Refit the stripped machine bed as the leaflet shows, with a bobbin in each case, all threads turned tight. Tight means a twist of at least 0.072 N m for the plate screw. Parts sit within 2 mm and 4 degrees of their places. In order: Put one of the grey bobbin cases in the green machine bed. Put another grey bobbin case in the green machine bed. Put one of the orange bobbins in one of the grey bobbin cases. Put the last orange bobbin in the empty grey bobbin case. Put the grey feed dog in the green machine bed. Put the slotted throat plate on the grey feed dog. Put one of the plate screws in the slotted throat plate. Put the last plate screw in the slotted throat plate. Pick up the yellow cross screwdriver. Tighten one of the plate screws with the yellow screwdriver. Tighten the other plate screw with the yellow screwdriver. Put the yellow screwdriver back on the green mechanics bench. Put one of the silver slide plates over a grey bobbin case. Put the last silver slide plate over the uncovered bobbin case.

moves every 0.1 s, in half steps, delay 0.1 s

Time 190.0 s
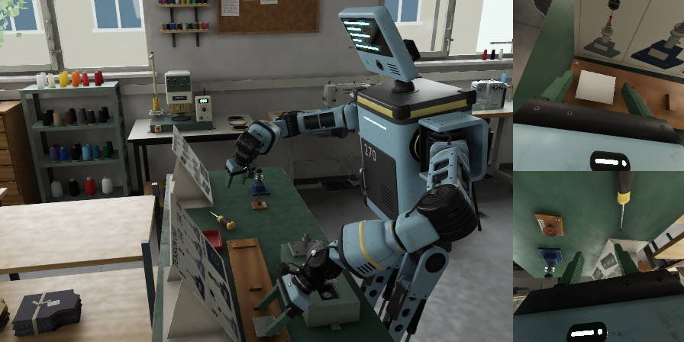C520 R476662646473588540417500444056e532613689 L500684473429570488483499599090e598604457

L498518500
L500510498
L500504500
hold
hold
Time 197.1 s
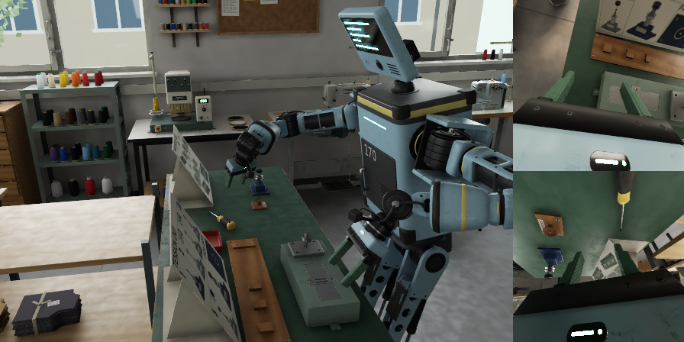C520 R476662646473588540417500444056e532613689 L545650472437577491484499599084e653598454

done
